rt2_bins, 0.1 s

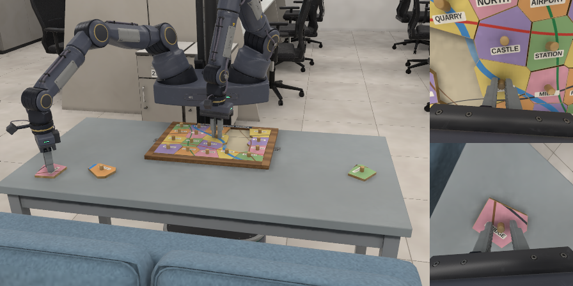R 586 -506 802, 0 0 -100, -87 -49 0, 29. L 356 25 810, 0 0 -100, -39 -92 0, 12. Base. Camera 1870 70 1450, -91 -3 -41, -3 100 -2

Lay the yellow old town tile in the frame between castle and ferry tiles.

0 128 128 128 128 128 128 235 128 128 128 128 128 128 188 128 128 128
